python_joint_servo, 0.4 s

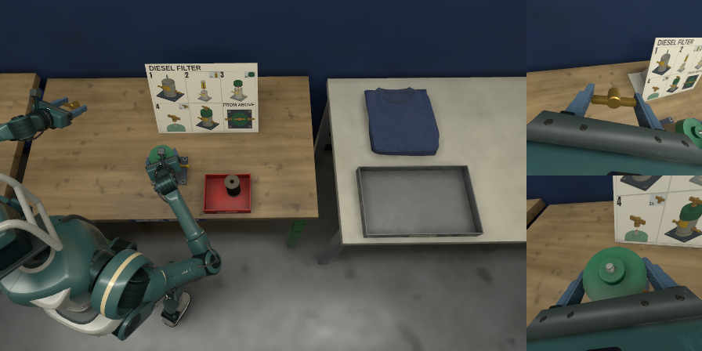R joints 30 24 -40 117 -145 66 8, 494 -12 128, 57 58 -59, 72 -70 1, 92. L joints 96 78 -85 132 -129 66 63, 493 293 288, 82 0 -57, 0 -100 0, 68. Torso joints 400. Base. Camera 105 -597 1405, 34 15 -93, 41 -91 0
right.servo_j([0.530, 0.412, -0.699, 2.034, -2.538, 1.159, 0.140])
right.gripper.move(0.092)
left.servo_j([1.683, 1.354, -1.492, 2.309, -2.254, 1.158, 1.092])
left.gripper.move(0.068)
torso.move(0.400)
base.move(0.000, 0.000, 0.000)

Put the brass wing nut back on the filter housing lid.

right.servo_j([0.528, 0.416, -0.700, 2.028, -2.529, 1.149, 0.129])
right.gripper.move(0.104)
left.gripper.move(0.058)
